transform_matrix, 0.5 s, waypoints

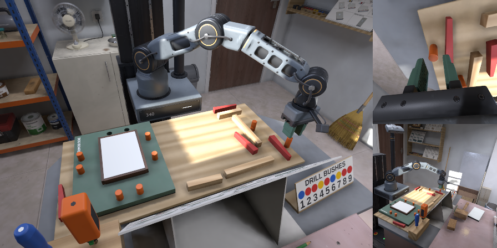R 538 375 939, 0 0 -100, 0 -100 0, 30. Base. Camera 932 -168 1420, -72 28 -63, 35 94 1
matrix: 1.000 -0.003 0.005 0.538 -0.003 -1.000 -0.004 0.375 0.005 0.004 -1.000 0.939; gripper: 0.030
base: 0.000 0.000 0.000

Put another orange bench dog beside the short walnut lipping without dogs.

matrix: 1.000 -0.003 0.004 0.539 -0.003 -1.000 0.004 0.379 0.004 -0.004 -1.000 0.931
